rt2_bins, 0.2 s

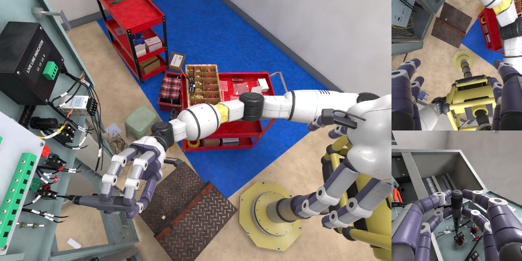R 942 198 1423, 11 83 55, 6 -55 83, 23, tips 30 -24 234, 29 25 234, -29 25 234, -29 -25 234. L 462 69 1502, 0 0 -100, -25 -97 0, 202, tips 29 117 235, 29 -117 235, -29 -117 235, -29 117 235. Camera 783 249 1960, -1 -46 -89, -99 -12 7

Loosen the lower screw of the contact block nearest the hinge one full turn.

0 128 126 130 155 132 128 244 128 128 128 128 128 128 128 128 128 128 128 128 128 128 128 128 128 128 0 128 128 128 128 128 128 128 128 128 128 128 128
